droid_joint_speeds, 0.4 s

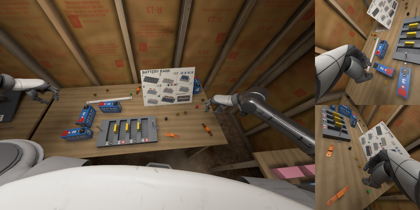R joints 13 65 -26 125 70 -58 -12, 507 -301 194, 0 0 -100, 55 83 0, 21, tips 15 32 134, 26 69 135, 7 70 135, -11 43 71. L joints 60 121 -87 121 111 -30 -27, 408 595 324, -7 13 -99, -88 47 12, 22, tips 15 -31 134, 25 -69 136, 7 -70 135, -11 -43 71. Torso joints 922. Base. Head 5 55. Camera 124 7 760, 57 5 -82, 9 -100 0

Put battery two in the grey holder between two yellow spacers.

[-0.01, 0.00, 0.00, 0.01, 0.00, 0.00, 0.00, 0.80, 0.000, 0.000, 0.000, 0.000, 0.000, 0.000, 0.000, 0.000, 0.000, 0.000, 0.000, 0.000, -0.69, -0.58, 0.91, -0.59, 0.29, -0.69, -1.09, 0.79, 0.000, 0.000, 0.000, 0.000, 0.000, 0.000, 0.000, 0.000, 0.000, 0.000, 0.000, 0.000, 0.001, 0.000, 0.000, 0.000, 0.00, 0.00]
